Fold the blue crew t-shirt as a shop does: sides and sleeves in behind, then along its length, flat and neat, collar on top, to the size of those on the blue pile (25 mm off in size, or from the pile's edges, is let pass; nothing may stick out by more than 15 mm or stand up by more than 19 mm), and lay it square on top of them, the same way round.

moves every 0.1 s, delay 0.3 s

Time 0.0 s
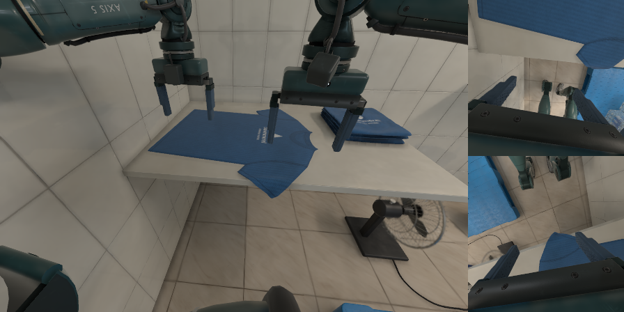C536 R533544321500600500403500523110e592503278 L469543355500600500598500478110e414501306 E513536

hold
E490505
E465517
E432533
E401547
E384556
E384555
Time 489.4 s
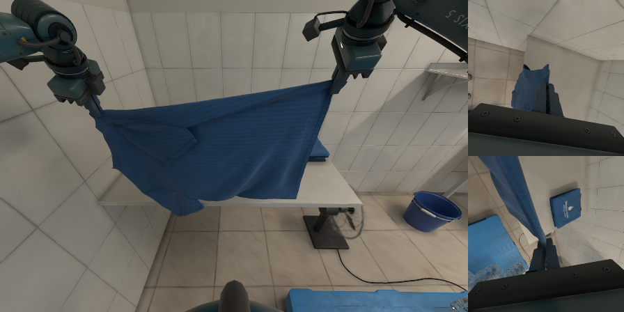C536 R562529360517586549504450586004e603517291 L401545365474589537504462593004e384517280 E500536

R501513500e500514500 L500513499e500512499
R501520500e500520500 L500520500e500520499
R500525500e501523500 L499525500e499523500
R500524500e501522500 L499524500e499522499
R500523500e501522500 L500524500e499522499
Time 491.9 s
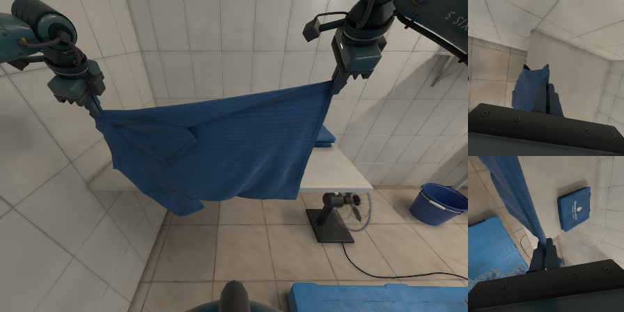C536 R562529360517585549504450586004e603518292 L401545365474589537504462593004e384517280 E500536

R501518501 L499511501
R501521501497500500500 L499512501499500500500
R501523500497500500500 L499513501499500500500
R501523501497500500500 L499514501499500500500
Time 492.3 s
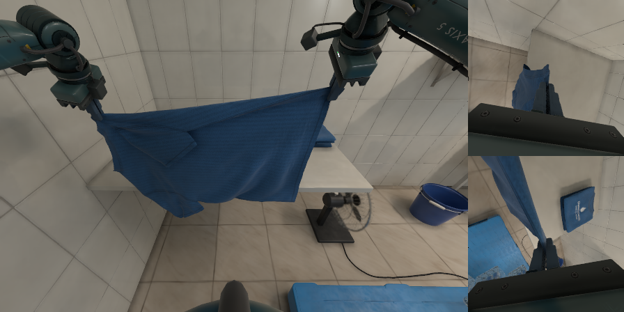C536 R562535361517587546504452588004e604520292 L401549365474589536504463593004e383518280 E500536

R501523501497500500500 L499514501499500500500
R501521501497500500500 L499513501499500500500
R501519501497500500500 L500511501499500500500
R500516501 L500509500
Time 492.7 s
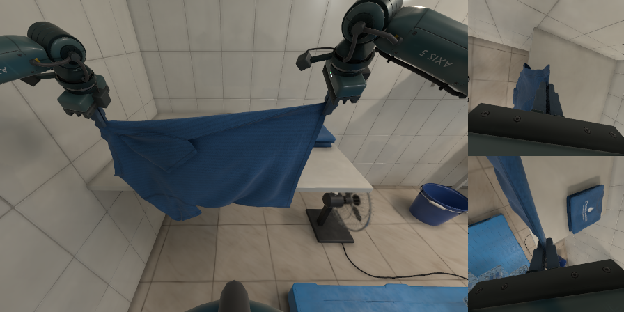C536 R563546361517589542504456590004e605524292 L401555366474590535504465593004e383521280 E500536

R500512500498499500500 L499507500499500500500
R501506500 L499504500
hold
R500500500
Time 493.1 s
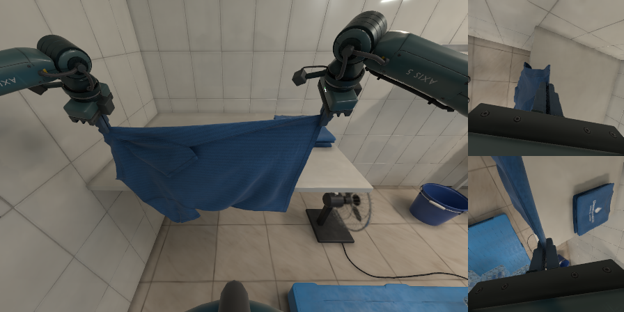C536 R563553361517590539503459591004e606527293 L400559366475591534504466594004e383522281 E500536

hold
hold
B502500500
B508500500
B519500500
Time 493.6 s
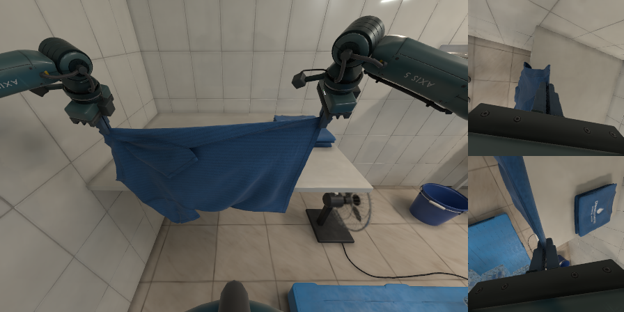C536 R563553362517590539503460591004e606528293 L401560366475591534504466594004e383522281 E500536

B531500499
B541500499
B550500499
B557500499
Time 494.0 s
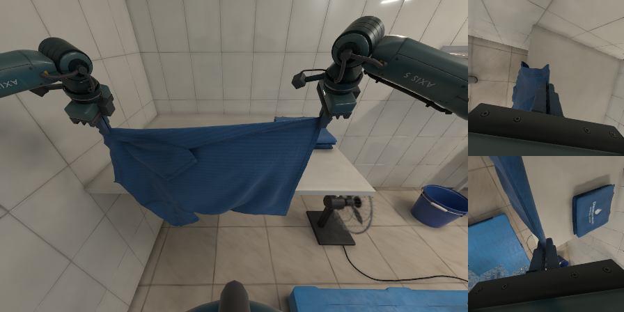C536 R563553362517590539503459591004e606528293 L401559366475590534504465594004e383522281 E500536

B562500498
B564500498
B565500498
B562500499
